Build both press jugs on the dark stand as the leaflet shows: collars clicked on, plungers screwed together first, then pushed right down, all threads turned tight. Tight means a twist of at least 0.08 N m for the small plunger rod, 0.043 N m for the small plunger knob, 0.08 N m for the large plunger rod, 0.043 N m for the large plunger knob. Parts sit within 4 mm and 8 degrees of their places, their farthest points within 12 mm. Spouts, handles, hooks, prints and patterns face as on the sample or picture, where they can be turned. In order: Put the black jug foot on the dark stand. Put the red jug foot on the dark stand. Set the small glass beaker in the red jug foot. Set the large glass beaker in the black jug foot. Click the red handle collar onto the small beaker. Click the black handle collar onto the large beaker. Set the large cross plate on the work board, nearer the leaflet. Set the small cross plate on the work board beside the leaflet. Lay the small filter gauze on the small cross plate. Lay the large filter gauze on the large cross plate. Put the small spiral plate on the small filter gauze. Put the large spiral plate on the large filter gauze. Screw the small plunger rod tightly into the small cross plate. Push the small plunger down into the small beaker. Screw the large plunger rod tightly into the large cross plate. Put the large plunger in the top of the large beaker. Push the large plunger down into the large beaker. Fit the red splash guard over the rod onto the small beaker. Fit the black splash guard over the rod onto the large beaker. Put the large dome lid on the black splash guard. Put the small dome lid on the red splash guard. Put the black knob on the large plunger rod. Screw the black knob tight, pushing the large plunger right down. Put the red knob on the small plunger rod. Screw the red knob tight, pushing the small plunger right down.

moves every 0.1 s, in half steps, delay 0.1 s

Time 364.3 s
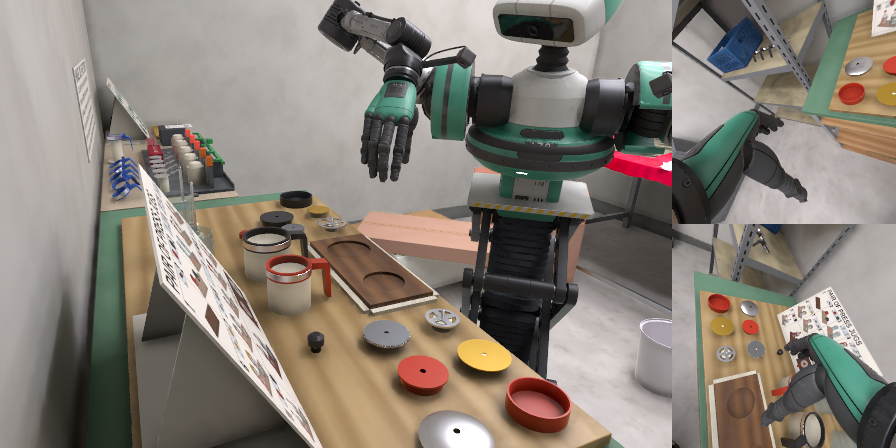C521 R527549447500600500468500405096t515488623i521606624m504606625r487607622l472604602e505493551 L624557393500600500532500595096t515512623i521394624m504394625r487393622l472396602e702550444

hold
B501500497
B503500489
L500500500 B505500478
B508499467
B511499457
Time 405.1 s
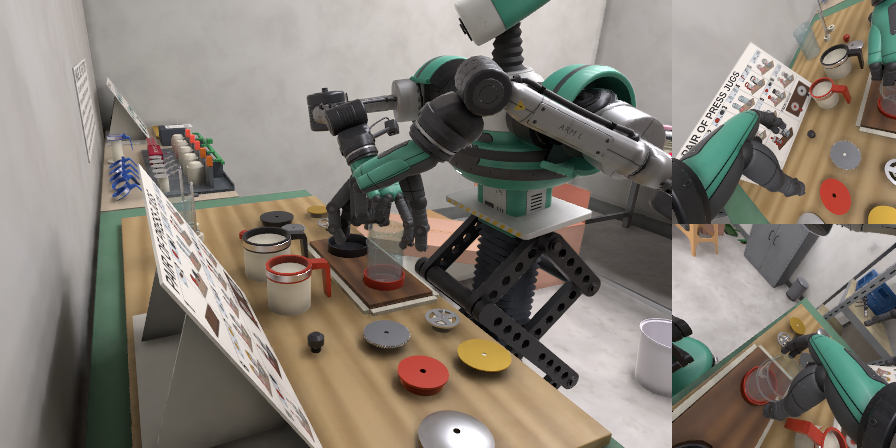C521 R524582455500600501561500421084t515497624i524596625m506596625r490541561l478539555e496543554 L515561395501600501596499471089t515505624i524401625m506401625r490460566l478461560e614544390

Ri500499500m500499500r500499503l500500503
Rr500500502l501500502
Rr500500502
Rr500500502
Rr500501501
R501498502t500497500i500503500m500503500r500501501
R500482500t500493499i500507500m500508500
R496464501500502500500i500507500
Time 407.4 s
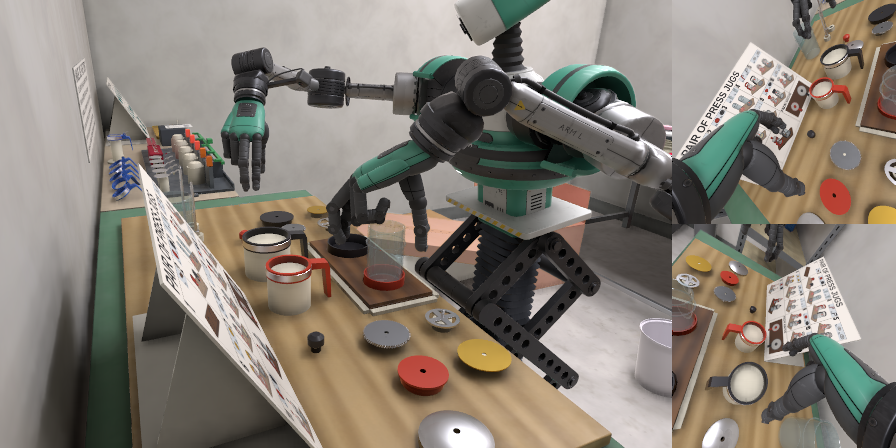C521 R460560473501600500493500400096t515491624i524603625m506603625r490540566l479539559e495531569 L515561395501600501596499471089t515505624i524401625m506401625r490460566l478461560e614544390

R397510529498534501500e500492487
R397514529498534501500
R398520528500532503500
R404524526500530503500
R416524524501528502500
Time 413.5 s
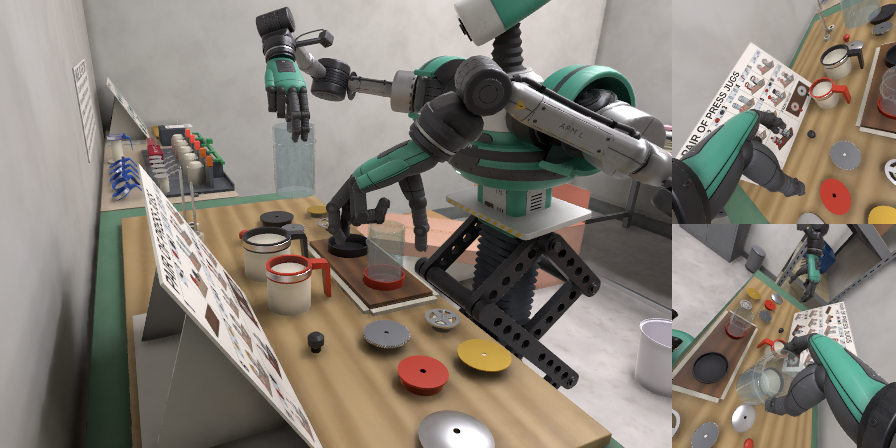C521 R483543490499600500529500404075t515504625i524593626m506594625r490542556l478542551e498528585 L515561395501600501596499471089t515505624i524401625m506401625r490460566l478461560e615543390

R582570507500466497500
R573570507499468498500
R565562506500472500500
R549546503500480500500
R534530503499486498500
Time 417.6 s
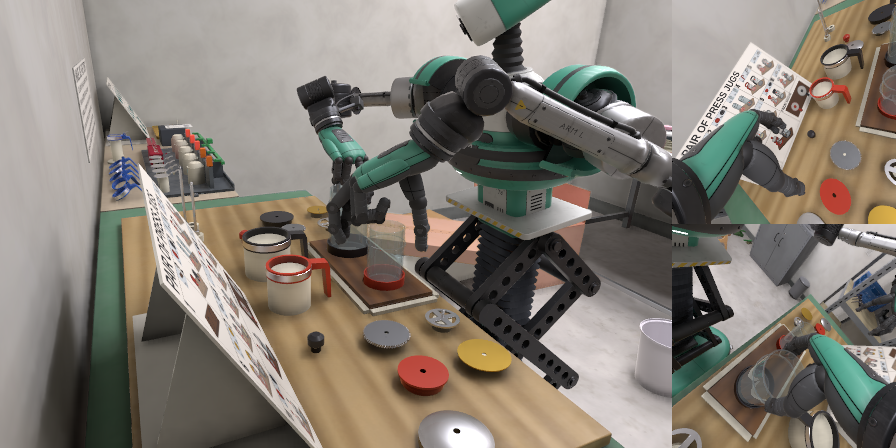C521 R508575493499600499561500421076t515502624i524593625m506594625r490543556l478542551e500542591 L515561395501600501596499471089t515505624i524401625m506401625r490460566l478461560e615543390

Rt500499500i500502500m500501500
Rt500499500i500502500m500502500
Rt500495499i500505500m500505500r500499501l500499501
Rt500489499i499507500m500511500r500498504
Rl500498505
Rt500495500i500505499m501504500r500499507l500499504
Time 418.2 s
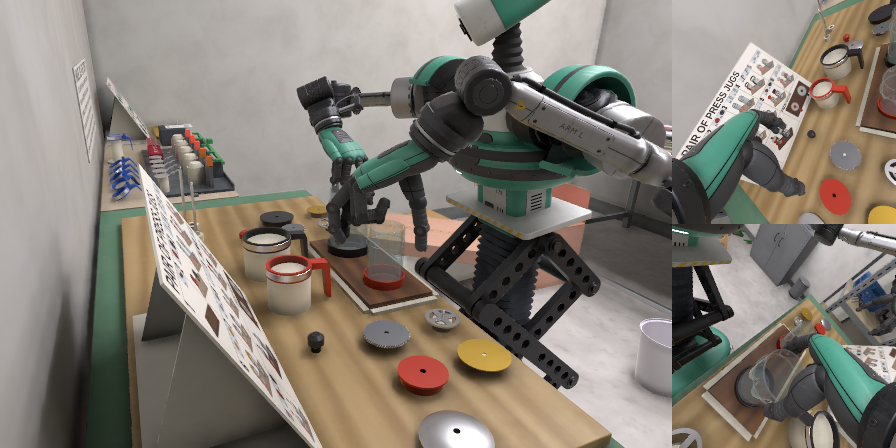C521 R508576493499600499561500421091t515495624i524601625m506601625r490542557l478541552e501542592 L515561395501600501596499471089t515505624i524401625m506401625r490460566l478461560e615543390

Ri500501499m501499500l501498504
Ri500499500m500497500r500500504l501499504
Rm500497500r500500502l501500504
Rr500500502
hold
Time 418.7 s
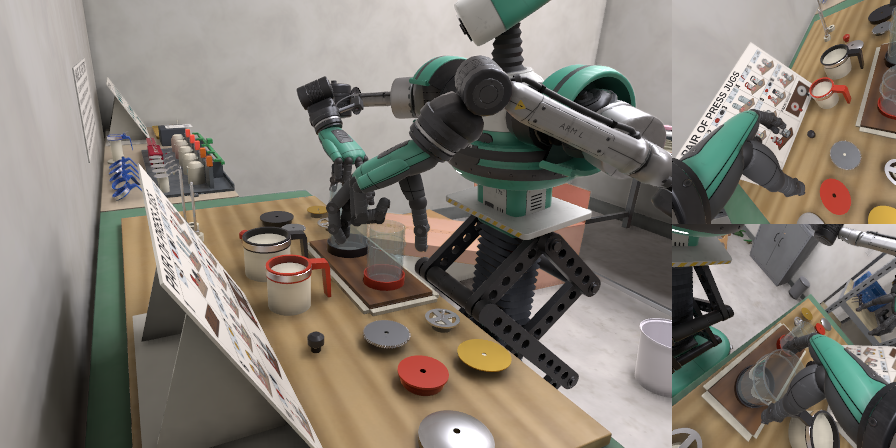C521 R508576493499600499561500421096t515490623i524603625m506604625r490541565l479539558e501542592 L515561395501600501596499471089t515505624i524401625m506401625r490460566l478461560e615543390

Rt500501500
hold
R500498500 L498500501
R500482500 L491504511500506500500
R497466503501502502500 L481512524500512500500
R482458513500512500500 L469522541500520500500
R463458528500522500500 L458530556500530500500
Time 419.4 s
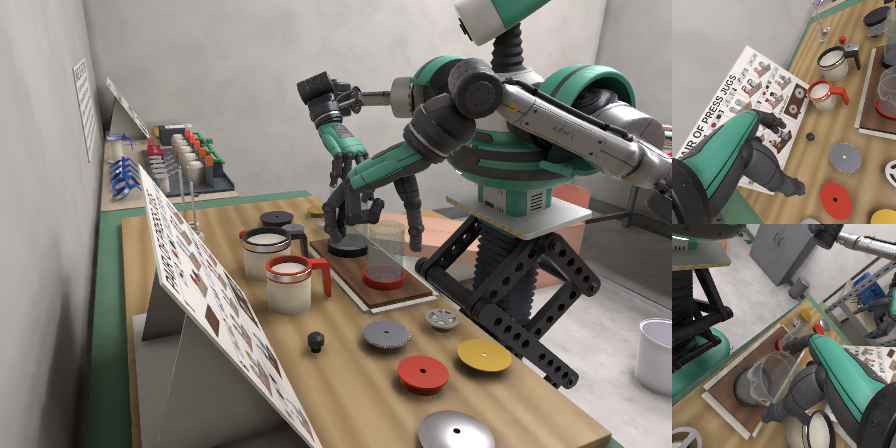C521 R508572493498600500561501420096t515491624i524603625m506603625r490541566l479539560e500540591 L513562397501600501594499466089t515505624i524401625m506401625r490460566l478461560e612544390

R438468547502536499500 L447536571500536500500
R421480561502548499500e533482564 L442540580498540501500
R413488567500554500500e539484569 L439540583498542501500
R412488569500556500500e539488559 L440540581500542500500
R412486566500556500500e535492549 L439542580501542502500
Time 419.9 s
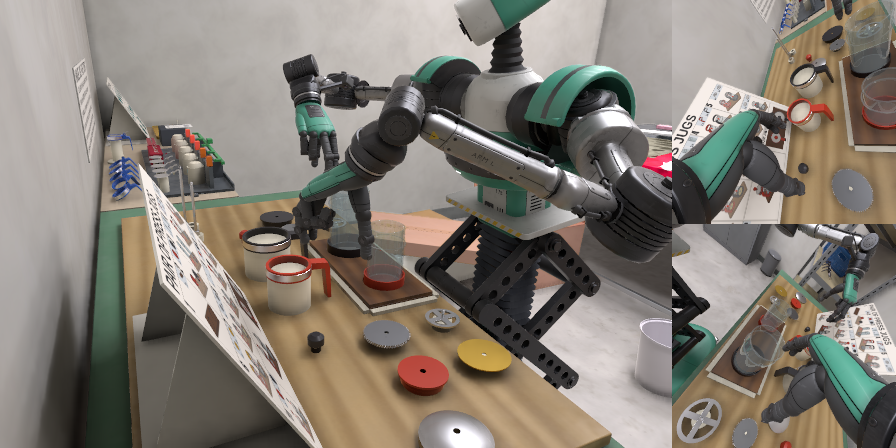C521 R492565506499600500529501404096t515491624i524603625m506603625r490541566l479539560e507536604 L499572416501600500578499437089t515505624i524401625m506401625r490460566l478461560e594552393

R412486566500556500500e531490537 L439540577501542502500
R412488566500554500500 L447540573500538500500
R413488565500554500500 L453532565500534500500
R422490560500548500500 L463526549500526500500
R433488551500542500500 L474516532501516502500
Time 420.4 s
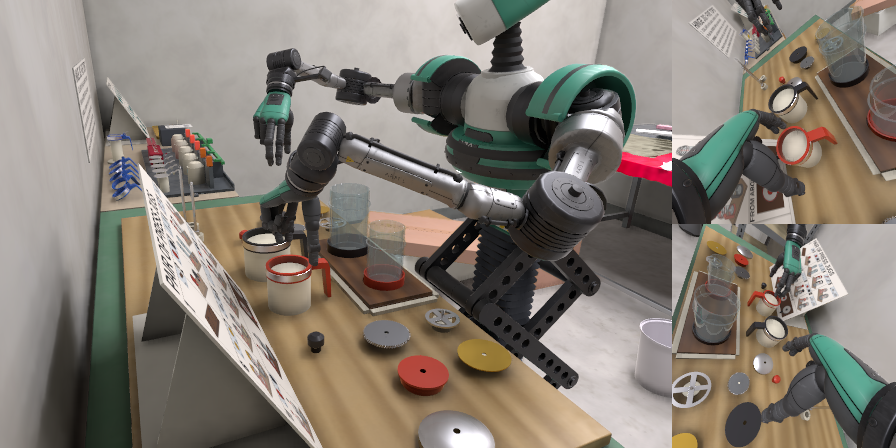C521 R468561523500600500478500402096t515491624i524603625m506603625r490541566l479539560e515534615 L484583435501600500550499414089t515505624i524401625m506401625r490460566l478461560e573556404

R453490537501532502500 L489508515500508503500
R470494523501522502500
R486496512 L502498499500500500500
L502498499
R500500500
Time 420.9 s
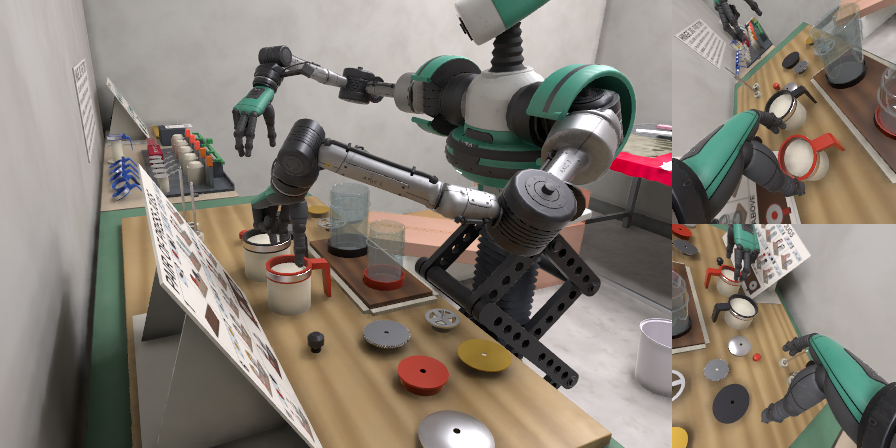C521 R456559532500600500454500411096t515491624i524603625m506603625r490541566l479539560e517534616 L481585440501600500543500410089t515505624i524401625m506401625r490460566l478461560e568556408

hold
L500502500
L502516499
L502530499
L500534500
L500532500
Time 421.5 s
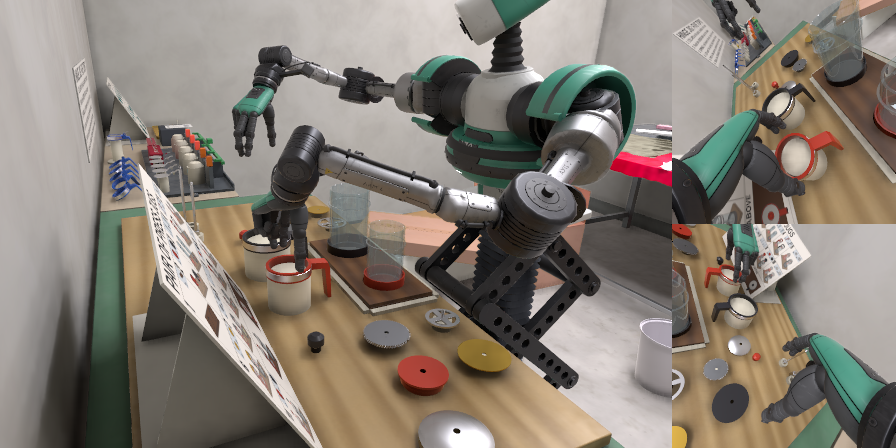C521 R456559532500600500454500411096t515491624i524603625m506603625r490541566l479539560e517534616 L481588440501600500543500410089t515505624i524401625m506401625r490460566l478461560e569558408

L500520500
hold
hold
hold
Lt500494500i500505500m500505500
hold
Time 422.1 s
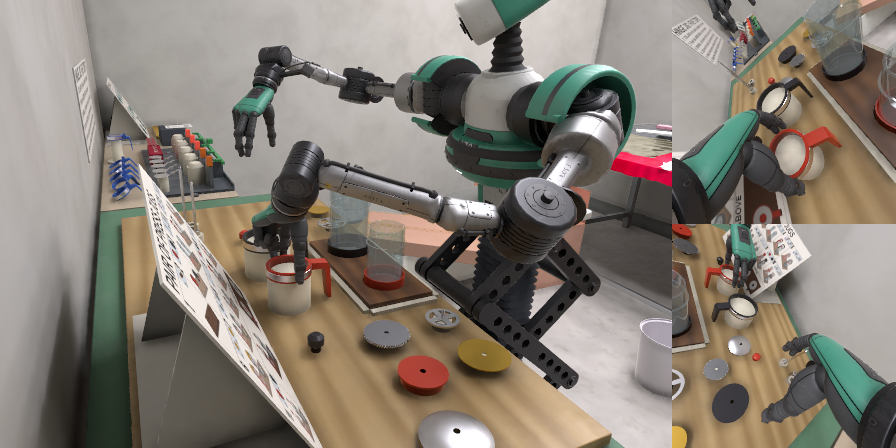C521 R456559532500600500454500411096t515491624i524603625m506603625r490541566l479539560e517534616 L481593440501600500543500410088t515505624i524402625m506401625r490460566l478461560e569560409

Lt500495500i500505500m500505500
Lt500495500i500504500m500505500
Lt500495500i500505500m500505500
Lt500498500i500505500m500505500
Lt500491501
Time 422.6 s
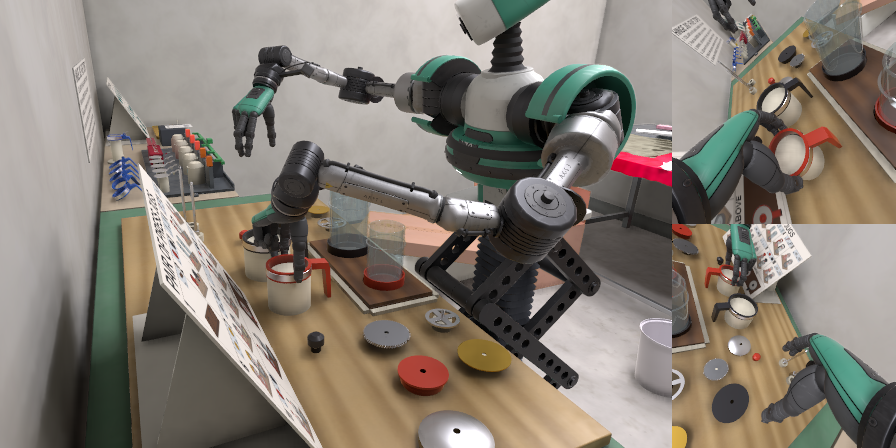C521 R456559532500600500454500411096t515491624i524603625m506603625r490541566l479539560e517534616 L481593440501600500543500410074t515498624i524409625m506409625r490460566l478461560e569560409

Lt501473499i499511501m500511499r500500497l501499498
Lt503456493i498519500m500518497
Lt503453490i498522499m500522496r500500497l501499497
Lt503454490i498524498m500523496r500500497
Ll501500498
Lr500500497l500500498
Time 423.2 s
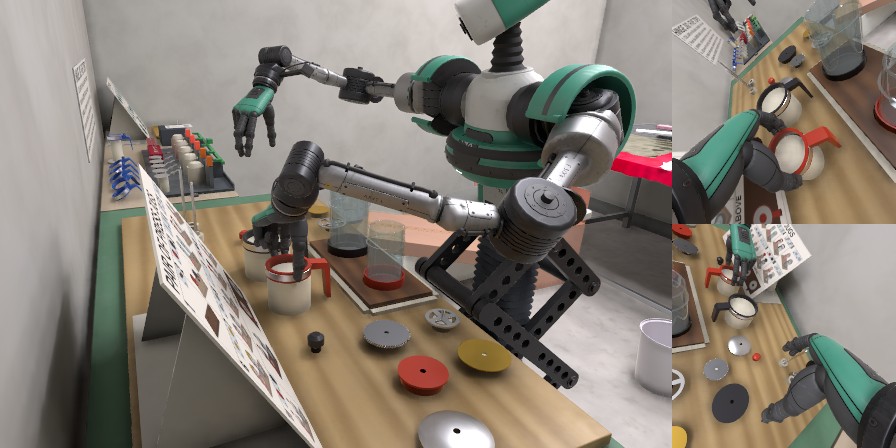C521 R456559532500600500454500411096t515491624i524603625m506603625r490541566l479539560e517534616 L481593440501600500543500410070t515495625i524410626m506409625r490459562l479460556e569560409

Ll500500498
Lr500499497l500500498
L501490502
L501476502r500499497l500499498
L500456500
L502440499
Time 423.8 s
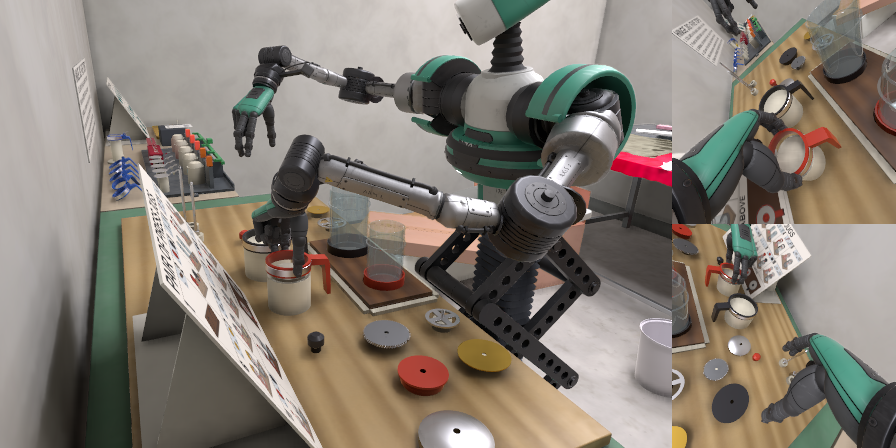C521 R456559532500600500454500411096t515491624i524603625m506603625r490541566l479539560e517534616 L481589440501600500543500410070t515495625i524410626m506409625r490459558l478460553e569559408

L502432506t504454490r500499499l500499499
L503430513
L510434534
L517442564e492482499
L528452583500502500500
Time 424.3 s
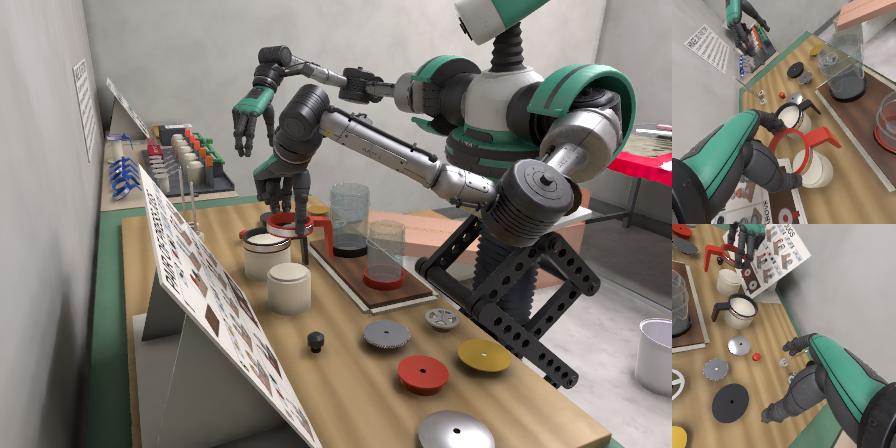C521 R456559532500600500454500411096t515491624i524603625m506603625r490541566l479539560e517534616 L482572445501600500543500410070t515495625i524410626m506409625r490458556l478458551e566553408

L541458586
L559470573500502500500
L577484555500502500500
L593494542
L599498534502504499500
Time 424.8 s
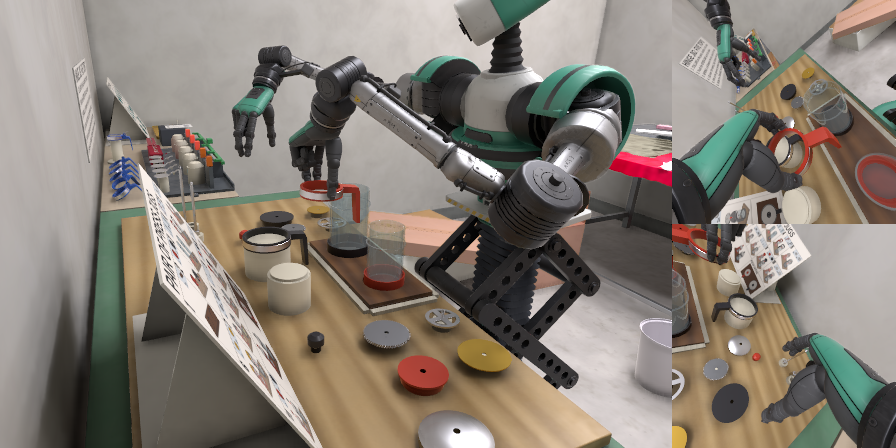C521 R456559532500600500454500411096t515491624i524603625m506603625r490541566l479539560e517534616 L497564464500600499542499409070t515495625i524410626m506409625r490458556l478458551e568553406

L599506522502504499500e558510467
L596514503
L580522475502502499500
L556530445
L533530436500502497500
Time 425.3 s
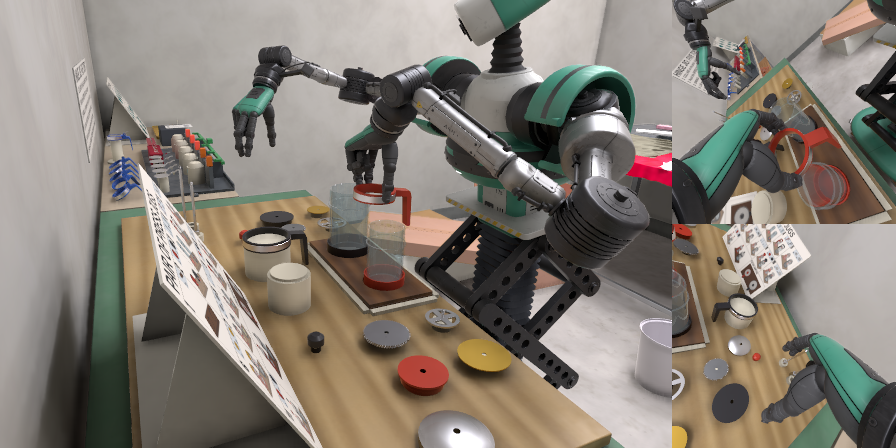C521 R456559532500600500454500411096t515491624i524603625m506603625r490541566l479539560e517534616 L521567465500600500540500408070t515495625i524410626m506409625r490458556l478458551e586556397

L519522448500502497500
L510512468
L504506486
hold
hold
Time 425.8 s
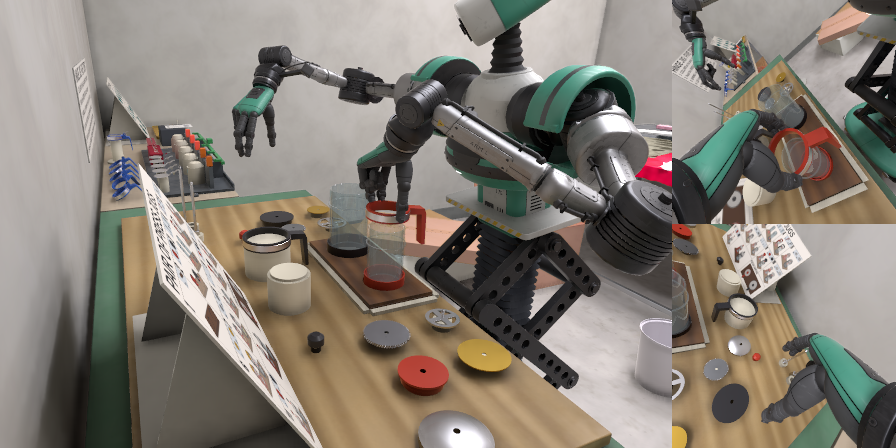C521 R456559532500600500454500411096t515491624i524603625m506603625r490541566l479539560e517534616 L525572455501600501539500408070t515495625i524410626m506409625r490458556l478458551e598556394

L500508500499498498500
L500516500497496497500
L500522500499494496500
L500522500
L499518498
L500512500
